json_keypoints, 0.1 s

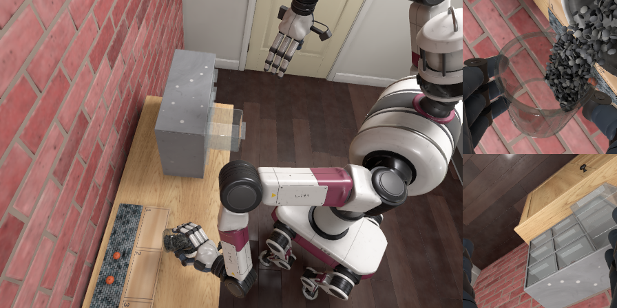R 457 49 501, 0 0 -100, 0 100 0, 126, tips 0 -75 145, 23 74 147, 0 74 147, -23 74 147. L 442 568 108, 97 5 -22, -21 61 -77, 64, tips 0 43 145, 23 -36 146, 0 -38 147, -23 -38 147. Camera 218 742 1040, 26 -49 -84, -80 -59 9
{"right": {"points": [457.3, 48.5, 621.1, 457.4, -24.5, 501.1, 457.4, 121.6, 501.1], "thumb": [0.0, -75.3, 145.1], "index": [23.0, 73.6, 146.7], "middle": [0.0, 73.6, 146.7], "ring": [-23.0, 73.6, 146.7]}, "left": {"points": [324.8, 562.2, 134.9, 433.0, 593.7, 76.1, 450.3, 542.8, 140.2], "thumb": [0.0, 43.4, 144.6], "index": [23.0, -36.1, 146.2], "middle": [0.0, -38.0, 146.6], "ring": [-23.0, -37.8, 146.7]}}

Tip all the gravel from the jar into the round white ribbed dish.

{"right": {"points": [457.7, 48.4, 620.9, 457.7, -24.6, 500.9, 457.7, 121.5, 500.9]}, "left": {"points": [324.2, 558.2, 135.7, 434.2, 588.2, 84.9, 447.9, 541.3, 133.4], "thumb": [0.0, 7.5, 135.0], "index": [23.0, -16.9, 142.2], "middle": [0.0, -16.1, 142.5], "ring": [-23.0, -15.9, 142.5]}}
